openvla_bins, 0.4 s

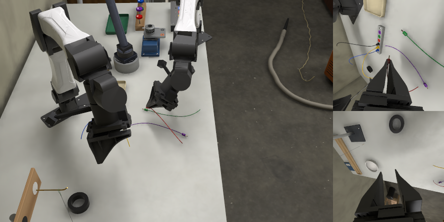R -165 110 877, 19 89 42, -7 -42 91, 34. L -56 -21 1168, -58 72 39, 80 43 42, 6. Camera 1701, -2 -70 -72

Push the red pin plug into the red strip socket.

128 128 128 128 128 128 114 116 128 127 90 160 154 0
